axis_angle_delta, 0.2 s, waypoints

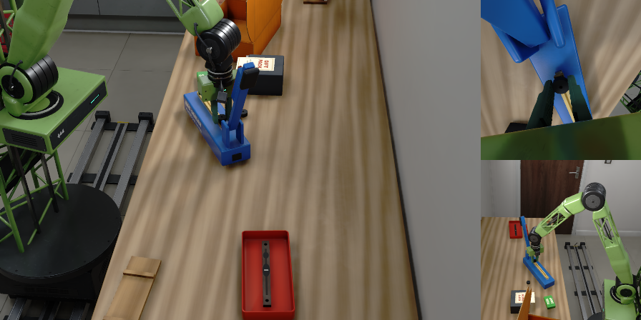R 715 -54 75, 0 0 -100, -77 -63 0, 25. Base. Camera 1272 -1378 1088, -28 73 -62, 94 35 -2

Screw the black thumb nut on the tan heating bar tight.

position: 0.0 0.0 0.1; rotation: 0.02 -0.01 -1.00 20.3; gripper: 1.5
base: 0.0 0.0 0.0
